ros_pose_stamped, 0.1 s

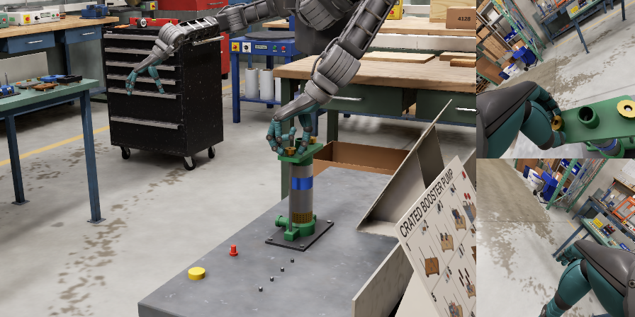R 612 -174 207, 0 0 -100, 100 0 0, 96, tips 15 -12 123, 21 106 124, 4 106 125, -13 107 122. L 179 716 238, 0 0 -100, -98 21 0, 30, tips 15 -24 124, 24 -70 126, 6 -70 125, -10 -40 66. Base. Camera 336 2137 663, -2 -95 -30, -100 3 -2
right_pose: {position: {x: 0.6121, y: -0.1740, z: 0.2071}, orientation: {x: -0.707, y: -0.707, z: 0.000, w: 0.000}}
right_gripper: {position: 0.0960}
right_thumb: {thumb_x: 0.0150, thumb_y: -0.0120, thumb_z: 0.1231}
right_index: {index_x: 0.0211, index_y: 0.1057, index_z: 0.1242}
right_middle: {middle_x: 0.0040, middle_y: 0.1063, middle_z: 0.1253}
right_ring: {ring_x: -0.0125, ring_y: 0.1067, ring_z: 0.1216}
left_pose: {position: {x: 0.1794, y: 0.7158, z: 0.2380}, orientation: {x: -0.630, y: 0.777, z: -0.001, w: 0.001}}
left_gripper: {position: 0.0303}
left_thumb: {thumb_x: 0.0148, thumb_y: -0.0243, thumb_z: 0.1241}
left_index: {index_x: 0.0235, index_y: -0.0695, index_z: 0.1256}
left_middle: {middle_x: 0.0064, middle_y: -0.0695, middle_z: 0.1253}
left_ring: {ring_x: -0.0099, ring_y: -0.0399, ring_z: 0.0662}
base: {forward: 0.0000, left: 0.0000, turn_left: 0.000}

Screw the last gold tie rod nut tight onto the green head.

right_pose: {position: {x: 0.6122, y: -0.1739, z: 0.2071}, orientation: {x: -0.707, y: -0.707, z: 0.000, w: 0.000}}
right_thumb: {thumb_x: 0.0149, thumb_y: -0.0120, thumb_z: 0.1231}
left_pose: {position: {x: 0.1804, y: 0.7160, z: 0.2380}, orientation: {x: -0.626, y: 0.780, z: -0.001, w: 0.001}}
left_gripper: {position: 0.0240}
left_thumb: {thumb_x: 0.0148, thumb_y: -0.0283, thumb_z: 0.1241}
left_index: {index_x: 0.0235, index_y: -0.0635, index_z: 0.1256}
left_middle: {middle_x: 0.0064, middle_y: -0.0645, middle_z: 0.1253}
left_ring: {ring_x: -0.0099, ring_y: -0.0399, ring_z: 0.0663}
base: {forward: 0.0001, left: 0.0001, turn_left: 0.000}
